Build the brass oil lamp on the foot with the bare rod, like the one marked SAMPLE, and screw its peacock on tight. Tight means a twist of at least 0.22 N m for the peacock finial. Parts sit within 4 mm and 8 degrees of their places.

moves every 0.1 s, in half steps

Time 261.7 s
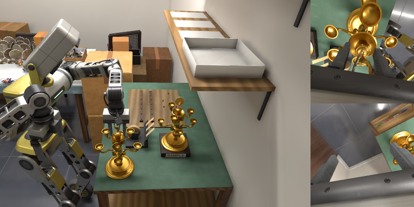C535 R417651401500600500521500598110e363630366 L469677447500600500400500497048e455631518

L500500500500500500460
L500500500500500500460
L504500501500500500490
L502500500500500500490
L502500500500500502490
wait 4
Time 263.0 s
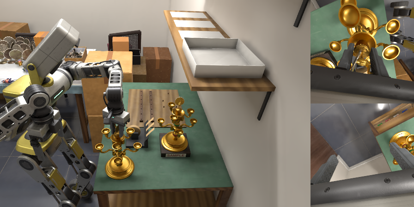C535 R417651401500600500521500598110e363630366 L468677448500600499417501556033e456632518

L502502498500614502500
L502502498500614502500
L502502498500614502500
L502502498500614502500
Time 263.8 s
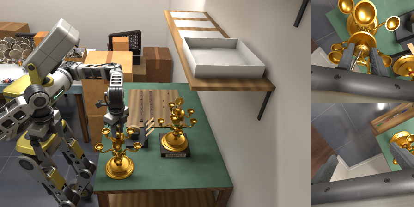C535 R417651401500600500521500598110e363630366 L468678448499600500564501577033e456636518

L500502498500614502500
L500502498500606502500
L500502498500568502500
hold
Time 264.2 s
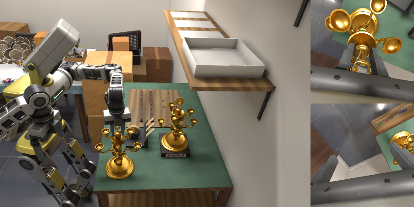C535 R417651401500600500521500598110e363630366 L468678448499600500596501526033e456637517

hold
hold
L498502498500500502530
hold
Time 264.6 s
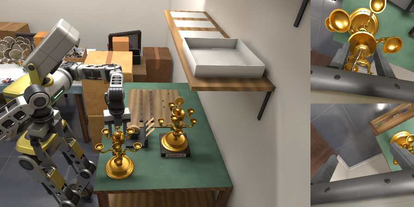C535 R417651401500600500521500598110e363630366 L468678447498600500597502526063e456637517

hold
L500500500500500500500
L500498500500476500500
L500498500500430500500
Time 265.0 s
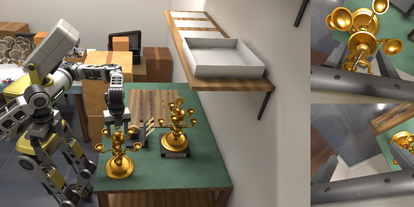C535 R417651401500600500521500598110e363630366 L468678447498600500592502539063e456637517

L500496500500396500500
L500496500502386500500
L500496500502386500500
L500498500500386500500
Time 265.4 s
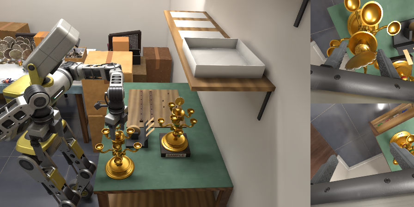C535 R417651401500600500521500598110e363630366 L468677447498600499543501590063e456636517

L500500500500386500500
L502500500500386500500
L500500500500384500500
L500500500500384500500
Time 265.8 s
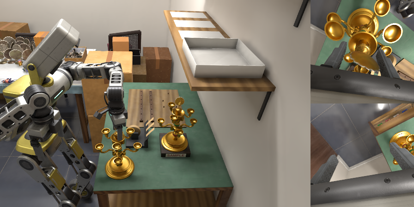C535 R417651401500600500521500598110e363630366 L468677447500600499451501587063e456634518

L500500500500386500500e496482501
L502500500500386500500
L500500502500386500500
L500500500500384500500
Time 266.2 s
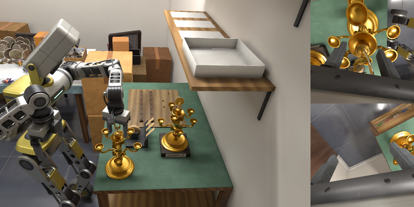C535 R417651401500600500521500598110e363630366 L468677447501600499402501521063e455631518

L500500500500384500500
L500500500500386500500
L500500500500386502500
L500500500500386500500
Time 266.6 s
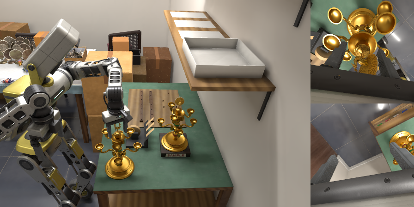C535 R417651401500600500521500598110e363630366 L469677447501600500420500440063e454629518

L500500500500386500500
L500500500500386500500
L500500502502384500500
L500500500502384500500
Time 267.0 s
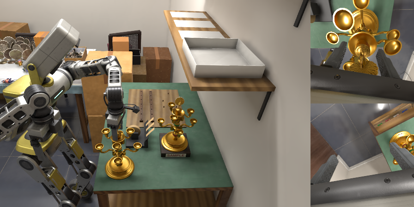C535 R417651401500600500521500598110e363630366 L469677448500600501482501402063e453627518

L500500500500386500500
L500500500500386500500
L500500502500386500500
L498500500500386500500
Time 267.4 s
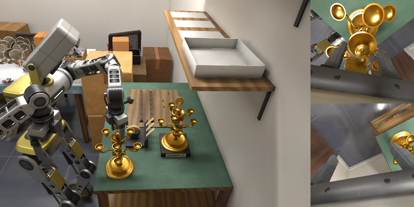C535 R417651401500600500521500598110e363630366 L468677448499600501561501421063e452624517

L500500500500386500500
L500500500500384500500
L500498498500410500500
L498500500500456502500
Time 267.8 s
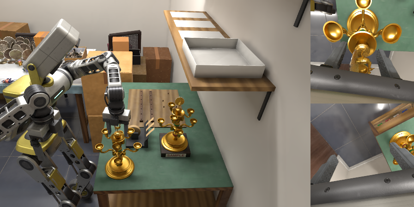C535 R417651401500600500521500598110e363630366 L468677447499600500600501491063e451621517

L500500500500488502460
L502500500500500500460
L500500500500502500460
L500500500500500500490
L500500500500500500490
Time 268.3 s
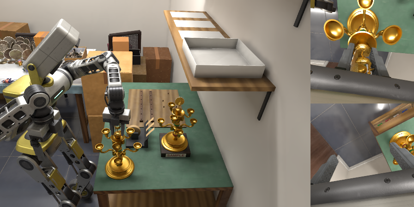C535 R417651401500600500521500598110e363630366 L468677448499600500600501493034e451621517

L500500500500500500490
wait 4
L500500500500548502500
L500500500500594502500
L500500500500612502500
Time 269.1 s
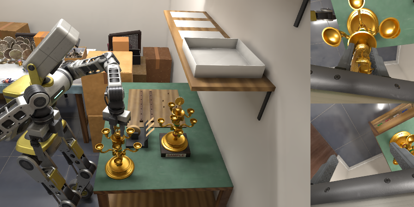C535 R417651401500600500521500598110e363630366 L468677448499600501592501460034e451623517

L500500500500614502500
L500500500500614502500
L500500500500614500500
L500500502500614500500
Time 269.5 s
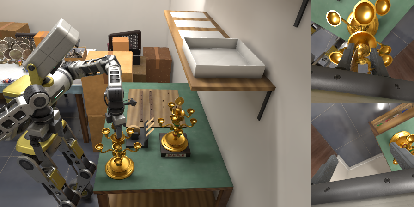C535 R417651401500600500521500598110e363630366 L468677447500600501531501405034e453626517

L500500502500616500500e504508499
L502500502502616500500
L502500500500614500500
L502500500500614500500
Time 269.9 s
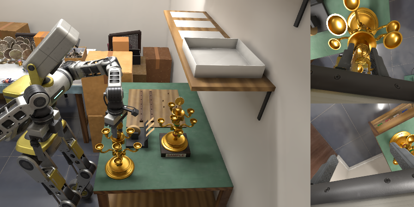C535 R417651401500600500521500598110e363630366 L468677447500600501449501414034e454628518

L502500500500614500500
L502500500500614500500
L502500500500614500500
L502500500500614500500
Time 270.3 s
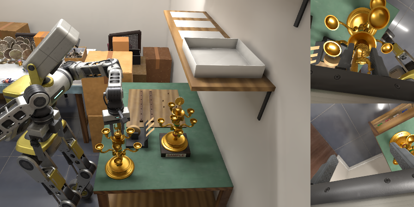C535 R417651401500600500521500598110e363630366 L468677447500600500405500470034e455631518

L502502500500614500500
L502502500500614500500
L502502498500614500500
L502500498500616502500
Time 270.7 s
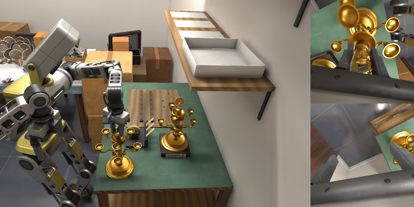C535 R417651401500600500521500598110e363630366 L468677448500600500420500560034e456633518

L502500498500616502500
L502500498498614500500
L502500498498614502500
L502500498498614502500
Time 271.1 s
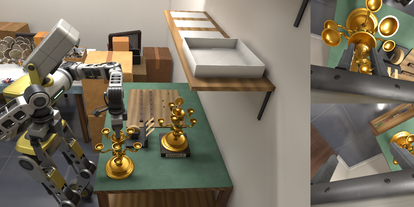C535 R417651401500600500521500598110e363630366 L468677448499600500493500600034e456635518

L500500498498614502500
L500500498498614502500
L500500498498614502500
L500500498498616502500
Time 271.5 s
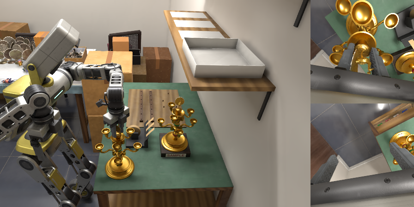C535 R417651401500600500521500598110e363630366 L468677448499600500562500579034e456637517

L500500498497608504500
L498500498499568504500
hold
L498500498499504504500
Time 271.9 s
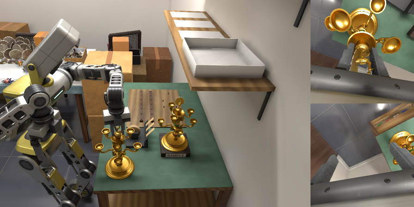C535 R417651401500600500521500598110e363630366 L469677448500600501596500528034e456637517

hold
L498500498499500504529
hold
hold
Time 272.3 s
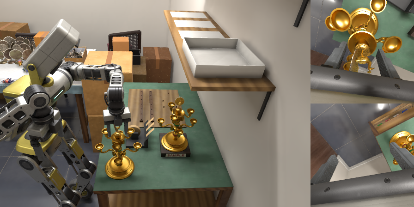C535 R417651401500600500521500598110e363630366 L468677447499600500596501528063e456637517

hold
L500502502500492500500
L500502502500454500500
L500500500502412500500
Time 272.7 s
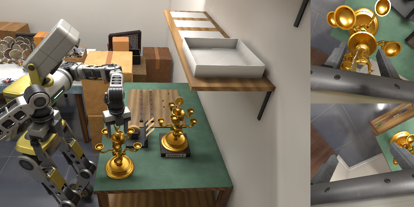C535 R417651401500600500521500598110e363630366 L468677448498600500591501541063e456637517

L500498500502394500500
L500498500502390500500
L500500500500390500500
L500500500500390500500
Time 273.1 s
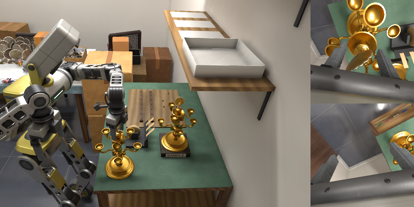C535 R417651401500600500521500598110e363630366 L468677447498600500525501597063e456636517

L500500500502388500500
L500500500502388502500e498486502
L500500500500390502500
L502500500502390500500
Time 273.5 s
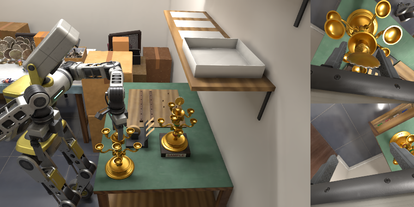C535 R417651401500600500521500598110e363630366 L468677448498600499455500589063e456634518

L500500500502390500500
L500500500502388500500
L500500500502388500500
L500500500502390500500
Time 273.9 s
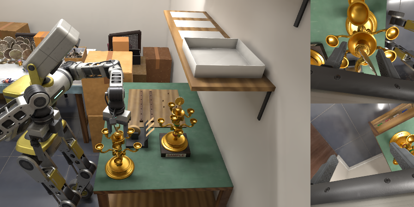C535 R417651401500600500521500598110e363630366 L468677448498600499402499517063e455632518

L500500500502390500500
L500500500500390500500
L500500500502390500500
L500498500502396500500
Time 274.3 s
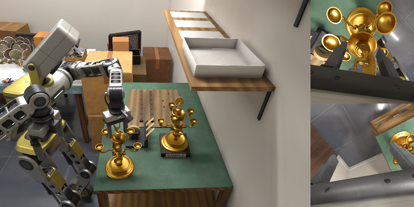C535 R417651401500600500521500598110e363630366 L468677448499600499420499441063e455630518

L500500498500434500500
L500500500500476500460
L500500502500496500460
L500500500500500500460
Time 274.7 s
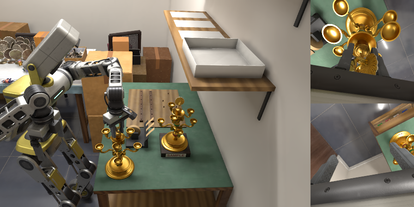C535 R417651401500600500521500598110e363630366 L468677447499600499433499426034e454629518

L500500500500500500490
L500500500500500500490
L500500500500502500490
hold
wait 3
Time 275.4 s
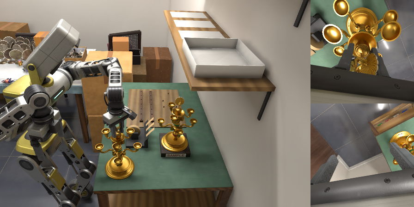C535 R417651401500600500521500598110e363630366 L468677448500600500433500426034e454629518

L500500500498544502500
L500500500498590502500
L500500500498610502500
L500500500498610502500
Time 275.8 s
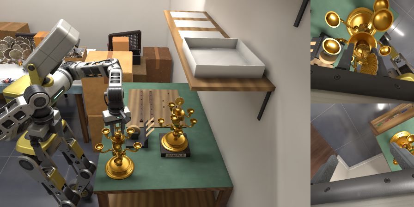C535 R417651401500600500521500598110e363630366 L468677447500600500405500470034e455631518

L500500500498610502500
L500500500498612502500
L500500500498612502500
L500500500500610500500
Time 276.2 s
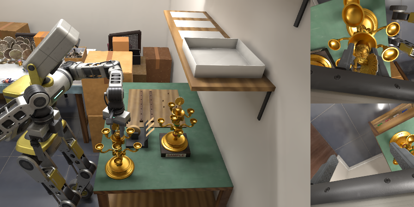C535 R417651401500600500521500598110e363630366 L468677447500600499408500540034e456633518

L500500502500610500500
L500500502500606500500
L500500502500582500500
L502500502500554500500
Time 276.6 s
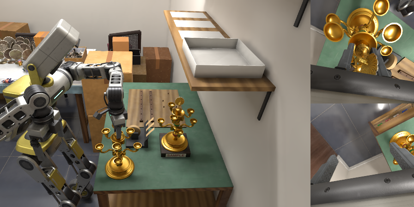C535 R417651401500600500521500598110e363630366 L468677447500600499463501593034e456635518

L502500502500540502500
L502500502500536500500
L502500502500536500500
L502500502500540500500
